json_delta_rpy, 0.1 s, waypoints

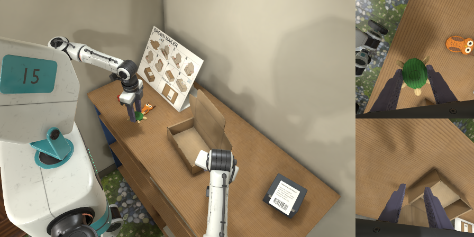R 516 -154 161, 24 32 -92, -58 81 13, 40. L 386 276 123, 0 1 -100, 74 67 0, 51. Base. Camera 180 -496 979, 32 58 -75, 87 -49 0

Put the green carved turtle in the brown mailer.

{"right": {"position": {"x": 0.5, "y": -0.3, "z": -0.8}}, "left": {"position": {"x": 70.6, "y": -59.3, "z": 3.5}, "rotation": {"roll": -0.3, "pitch": -0.3, "yaw": 17.6}, "grip": 0.32}, "base": {"forward": 0.2, "left": 0.0, "turn_left": 0.0}}
